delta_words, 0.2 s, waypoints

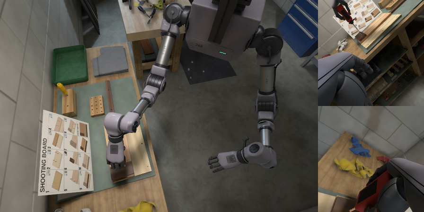R -157 870 198, -1 100 -2, -1 -2 -100, 35, tips 8 24 123, 23 72 125, 5 76 126, -13 75 122, -32 68 110. L 344 948 209, 0 100 0, 100 0 8, 88, tips 15 5 124, 25 -98 126, 5 -98 125, -15 -99 122, -38 -94 107. Base. Camera 1109, 2 87 49, 100 -2 0

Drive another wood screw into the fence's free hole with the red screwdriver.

R down 3 tipaway 0 close 15t506533488i498479494m500486496r500494499l500501500 L right 0 open 1t501499500i500501500m500500500r500500500l499497499 B500500500
